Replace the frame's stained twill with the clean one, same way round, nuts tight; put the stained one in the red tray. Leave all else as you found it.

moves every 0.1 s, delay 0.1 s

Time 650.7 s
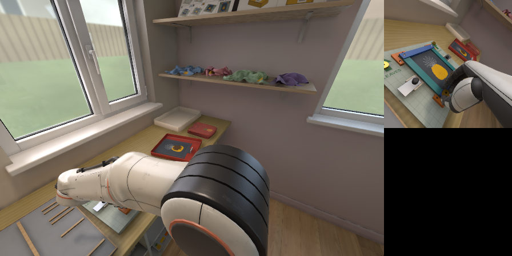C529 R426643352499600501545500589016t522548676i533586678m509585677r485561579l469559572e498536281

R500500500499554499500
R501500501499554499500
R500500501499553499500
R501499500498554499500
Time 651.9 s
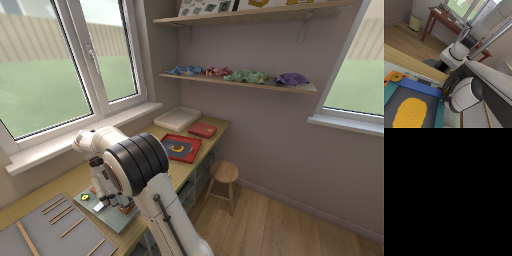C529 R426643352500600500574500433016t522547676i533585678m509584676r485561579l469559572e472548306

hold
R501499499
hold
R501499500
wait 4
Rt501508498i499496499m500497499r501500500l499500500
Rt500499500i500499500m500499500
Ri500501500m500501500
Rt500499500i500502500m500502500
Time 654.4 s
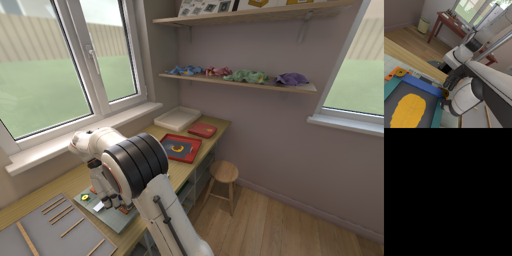C529 R426643352500600500584500446037t521537676i534595678m509595678r486558592l470555584e472548304

R501499500500448499500
R500499500501448499500
R500498499501447500500
R501498499501448500500
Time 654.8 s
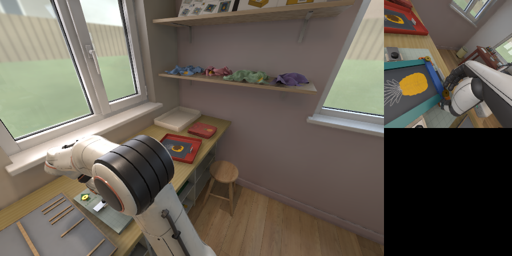C529 R426643352500600499598500520037t521537676i534596678m509595678r486557594l470555584e478542293

R501498499501448500500
R501499499500448501500
R501499499500448501500
R502498499501449501500
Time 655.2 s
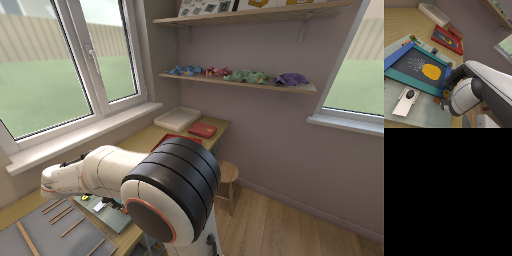C529 R426643352501600499545500589037t521537676i534596678m509595678r486557594l470555584e502535279

R501498499501450501500
R501498499501456502500
R502499500500468502500
R502499500500477501500
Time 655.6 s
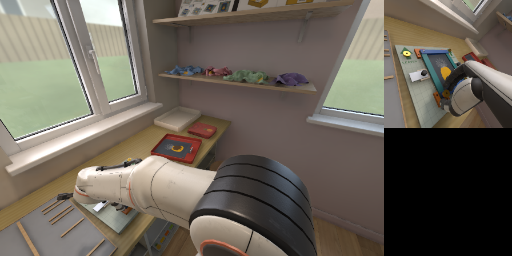C529 R426643352501600500477500597037t521537676i534596678m509595678r486557594l470555584e517536269

R501499500500480501500
R501499500500480502500
R501499501500481502500
R501498502500483501500
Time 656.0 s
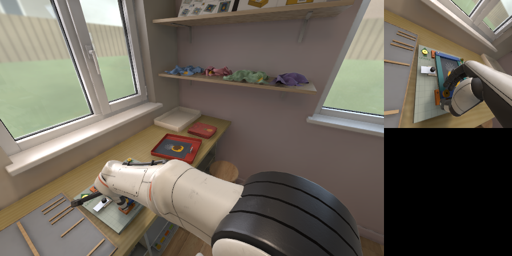C529 R426644351501600500450501587037t521537676i534596678m509595678r486557594l470555584e519537266

R501499501500484501500
R501500501500485501500
R501499501500485501500
R501499501500485500500
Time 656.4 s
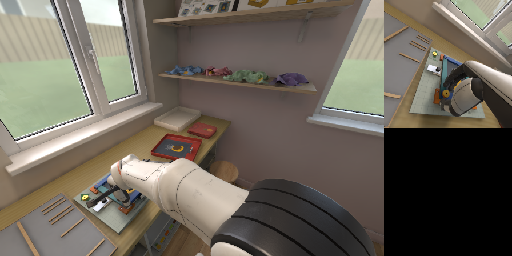C529 R426643352501600501428500569037t521537676i534596678m509595678r486557594l470555584e518537264

R501500501500485500500
R500500500499483501500
R500500500499481501500
R501500500500480500500
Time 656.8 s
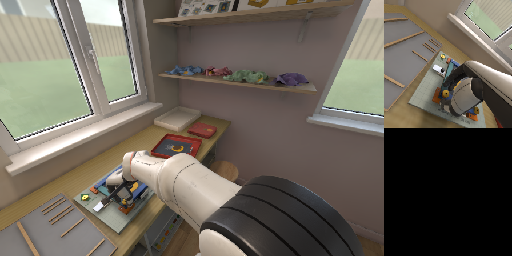C529 R426643352500600501415500552037t521537676i534596678m509595678r486557594l470555584e515536266

R501500500500480500500
R501500500499480500500
R500500501499477500500
R501500501499470500500
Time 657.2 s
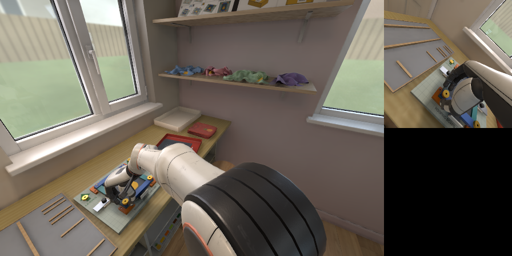C529 R426643352500600501403500524037t521537676i534596678m509595678r486557594l470555584e511535271

R501500500499465500500
R501501500499460500500
R501501500499455499500
R501501501499451499500
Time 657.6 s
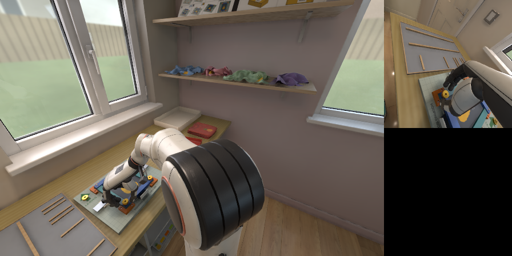C529 R426643352499600501404499473037t521537676i534596678m509595678r486557594l470555584e503536284

R501501500498449499500
R501501500498460498500
R501501500498481498500
hold
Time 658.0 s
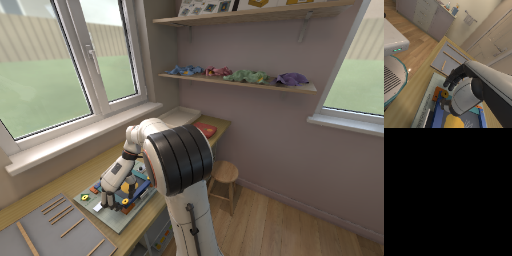C529 R426643352498600501444500417037t521537676i534596678m509595678r486557594l470555584e492540301

hold
hold
hold
hold
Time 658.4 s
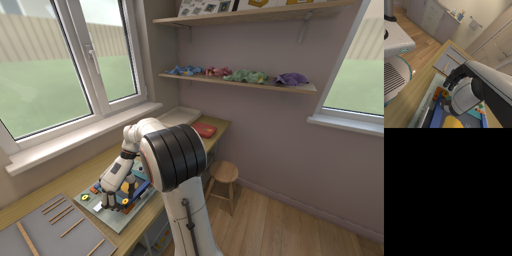C529 R426643352500600499447499415037t521537676i534596678m509595678r486557594l470555584e491541303

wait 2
Rt500505500i500495500m500495500
Rt500510500i500490500m500489500
Rt500511500i500489500m500488500
R501500500t500509500i500494500m500495500
Rt500496500i500495500
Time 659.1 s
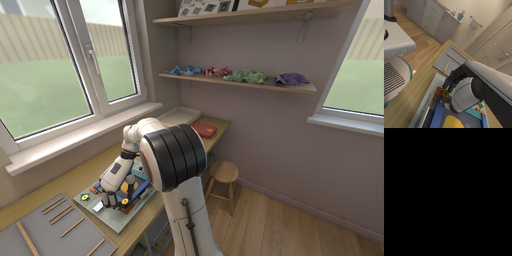C529 R426643352500600499447499415020t521545677i534586678m509586678r486557594l470555584e491541303

R501500499t501503499i500499500m500497499
Rt501511496i499496498m499493497r500500497l500501497
Rt502518495i499495498m499491497r500500496l501501496
Rt501514496i499497498m499494497r500500496
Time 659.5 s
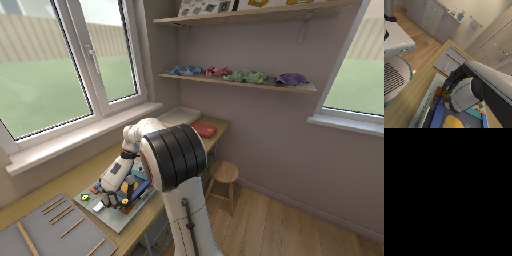C529 R426643352500600499447499415017t521546676i534584677m509584678r486557591l470556582e491541303

Ri499496499m500493498r500500496l501501496
Rr500500496
Rr500501496l501501497
R501499499501512500500r500501496l500501497
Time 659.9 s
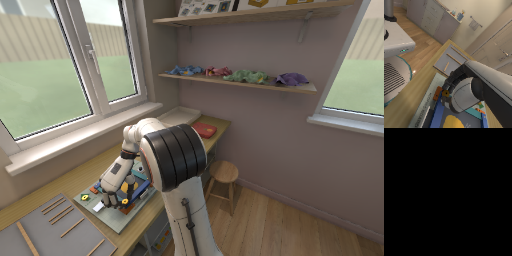C529 R426643352500600499447499415017t521546676i533584678m509584678r486557586l470557578e491541303

R501499499501534500500
R501499499501548500500t501514496i499495498m500493496r500501496l500501497
R501499499501552501500t501516495i499494498m500492496r500501496l500501497
R501499500501548501500t502518495m499491496
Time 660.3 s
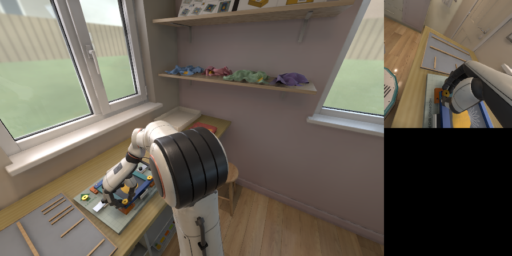C529 R426644352501600499408500462017t521546676i533583677m509584678r486559582l469559574e500536288

R502498500501542501500r499502498l500501498
R501498499502538501500i499494498
R501498499502533501500r499502499
R501498500502526500500
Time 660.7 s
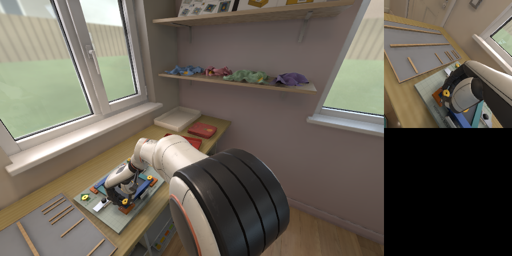C529 R426643352500600499401500514016t521547676i534584677m508585678r486560580l469560572e507535276

R500499500502521500500
R500499500502519500500
R501498500501519500500
R500498500501519500500
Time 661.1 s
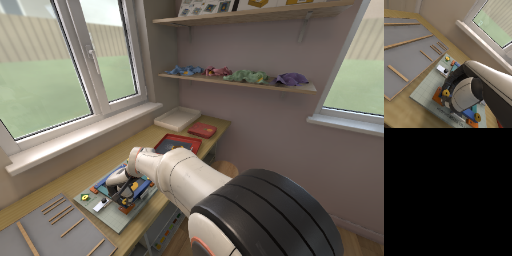C529 R427644352500600500411500545016t521547676i534584677m508585678r486561579l469560572e513536267

R500499500501517500500
R500498499501516500500
R500498499500515500500
R500499500500515500500
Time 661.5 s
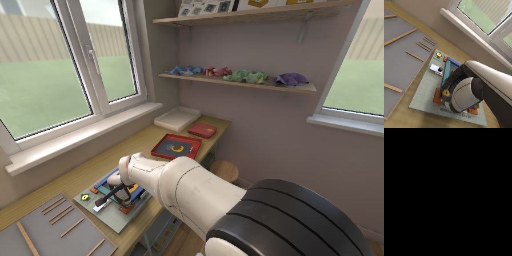C529 R426644351500600500426500567016t521547676i534584677m508585678r486561579l469560572e517537264

R500499500500515499500
R500498500500515499500
R500499500500516500500
R500499499500519500500
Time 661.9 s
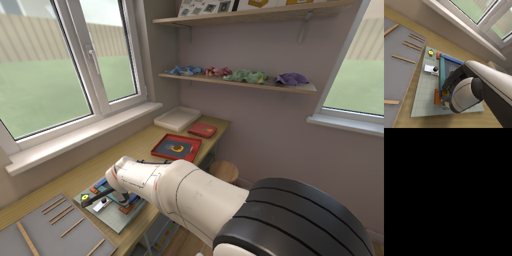C529 R426644352500600500446500584016t521547676i534584677m508585678r486561579l469560572e519537265

R500499499501522499500t501516495i498492497
R500499500501523499500
R500499500500523499500
R501499500500527499500
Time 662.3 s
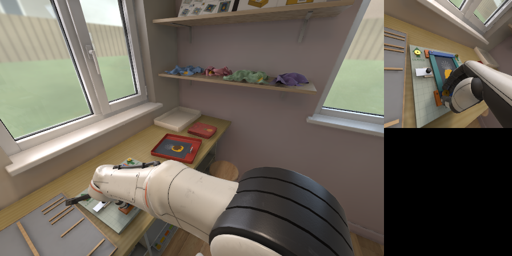C529 R426644352500600500477500597016t521547676i534584677m508585678r486561579l469560572e517536269

R501499500500537499500
R500499500500545500500
R500499500499550499500
R500500500499553499500
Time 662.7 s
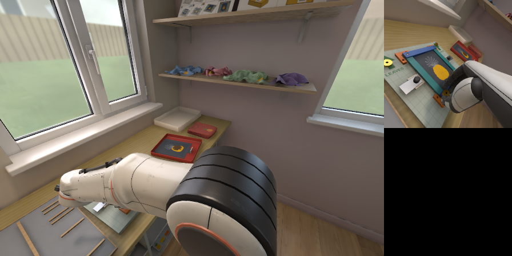C529 R426643352499600501540499592016t521547676i534584677m508585678r486561579l469560572e502535278

R500501500499553499500
R501500500499553499500
R501500500498554499500
R501500500498553500500
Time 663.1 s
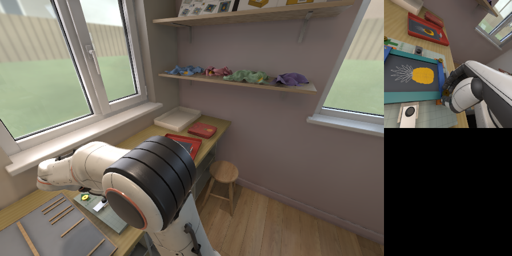C529 R426643352500600501594500533016t521547676i534584677m508585678r486561579l469560572e481540290

R502500500498553500500
R502500499498553500500
R502500499499553500500
R502500499499548501500
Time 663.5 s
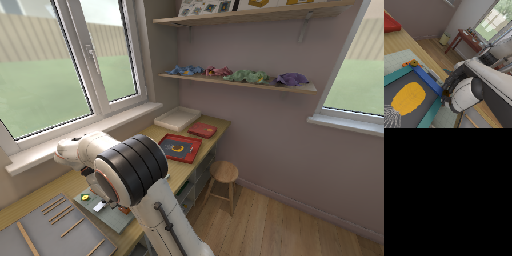C529 R427643352501600501589499454016t521547676i533584677m508584678r486561579l469560572e472547303

R501499499498528501500
R501498499498509501500
hold
hold
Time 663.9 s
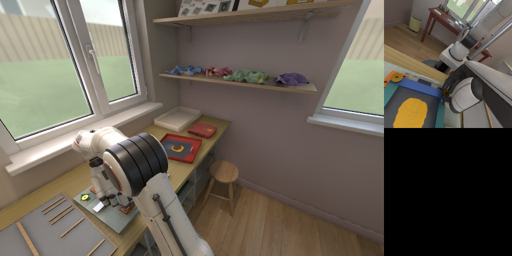C529 R427643352501600500574499433016t521547676i533584677m508584678r486561579l469560572e472549306

Rt500512497i499495499m500493497
Rt500503499i500499499m500498499
Rt500499500i500501500m500501500
Rt500499500i500502500m500502500
R501499499500500501500t500499500i500502500m500502500
Rt500498500i500502500m500502500
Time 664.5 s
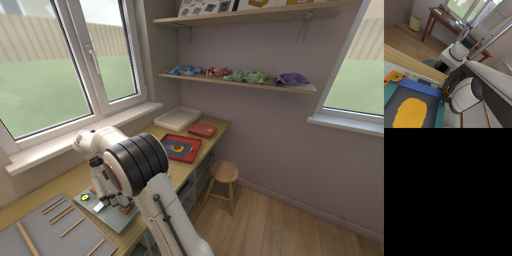C529 R427643352500600500574499433021t521544677i534586677m508586678r486561579l469560572e472548306

Rt500494500i500507500m500508500r500499502l500499502
Rt500492500i500508501m500509500r500499505l501498505
Rt500495500r500498505l502496506
Rr500498509l501499505
